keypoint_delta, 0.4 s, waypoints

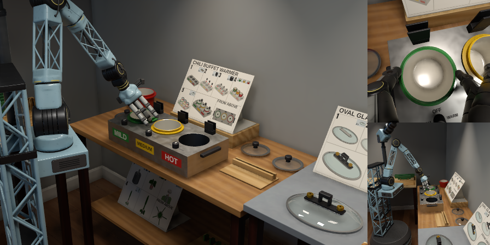R -204 928 2314, 44 86 25, 48 1 -88, 133, tips 0 -80 176, 30 125 156, 0 76 178, -30 125 156. Base. Camera 1066, 0 39 92, 100 0 0

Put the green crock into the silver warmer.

R500496500493499513507499487t500491500i500500500m500509500r500500500 B500500500
